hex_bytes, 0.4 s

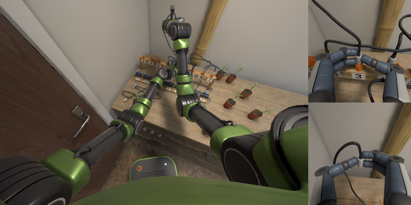R 125 354 781, 32 21 92, 94 -15 -29, 5, tips 0 -11 128, 12 11 130, -12 12 130. L 168 587 695, 27 20 94, 95 10 -29, 4, tips 0 10 127, 12 -11 130, -12 -12 129. Base. Camera 1608, 0 86 51, 100 0 0

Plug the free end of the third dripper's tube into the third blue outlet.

7FA7FF80E800800800FFF8008008008008008008008008008D97CA7D67F483F7F5FFF800800800800800800800800800800800800
